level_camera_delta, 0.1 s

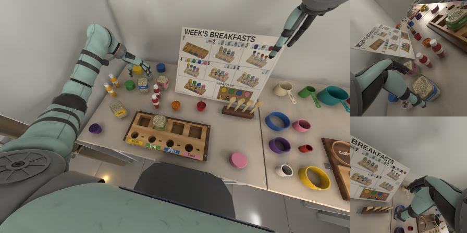R 258 179 294, 0 100 0, 75 0 66, 63, tips 12 1 105, 18 77 106, 3 77 105. L -193 411 476, 0 100 0, -100 0 -5, 78, tips 13 6 104, 18 -84 105, 3 -85 105. Base. Head 13 52. Camera 1323, -3 87 48, 100 3 0

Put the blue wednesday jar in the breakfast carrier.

R500500500500500500499t500499500m500500500 L500526500500500500492t500496500i500503500m500504500
